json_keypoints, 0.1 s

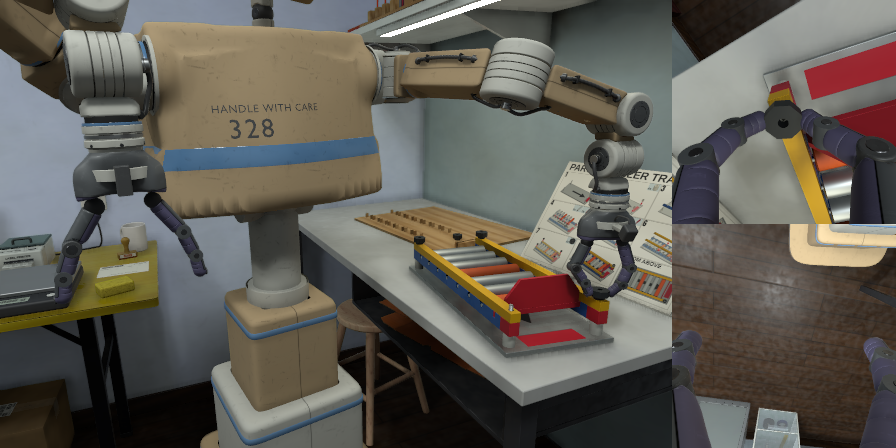R 270 -277 245, 0 0 -100, 0 100 0, 126, tips 0 -74 146, 0 74 147. L 383 471 99, 1 0 -100, -55 -83 -1, 22, tips 0 19 145, 0 -20 146. Base. Camera 825 -316 428, -85 47 -24, 49 87 -3
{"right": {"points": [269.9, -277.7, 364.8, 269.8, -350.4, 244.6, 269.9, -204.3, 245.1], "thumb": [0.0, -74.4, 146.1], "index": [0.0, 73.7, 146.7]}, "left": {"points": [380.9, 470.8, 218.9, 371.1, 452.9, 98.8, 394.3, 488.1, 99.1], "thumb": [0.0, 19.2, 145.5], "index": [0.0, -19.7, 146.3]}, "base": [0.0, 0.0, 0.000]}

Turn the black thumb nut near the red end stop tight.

{"right": {"points": [269.8, -277.5, 364.9, 269.7, -350.3, 244.8, 269.9, -204.2, 245.1], "index": [0.0, 73.6, 146.8]}, "left": {"points": [381.6, 472.4, 220.5, 371.1, 464.4, 100.5, 394.7, 478.3, 100.6], "thumb": [0.0, -5.9, 133.6], "index": [0.0, 16.9, 126.7]}}
